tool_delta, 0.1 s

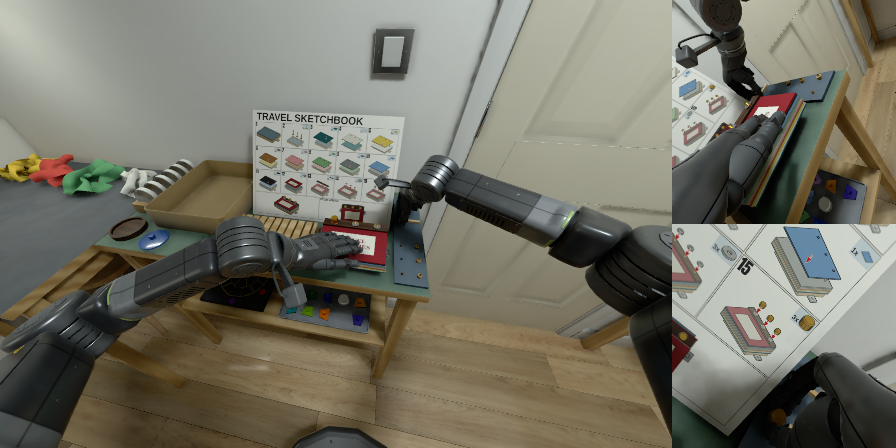R 190 435 494, 0 100 1, 11 -1 99, 14, tips 15 30 125, 24 58 126, 7 59 126, -10 40 66, -22 39 59. L -30 426 285, 9 99 8, -77 12 -62, 30, tips 56 -104 75, 27 -143 97, 5 -153 102, -18 -145 98, -40 -123 85. Base. Head 4 33. Camera 1258, -1 68 73, 100 1 0

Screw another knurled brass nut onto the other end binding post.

R500500501500500500486t501510497i499498498m500498498r500500498l501501498 L500504510492501500485t500500500i500500500m501522519r500501501l500501501 B500500500
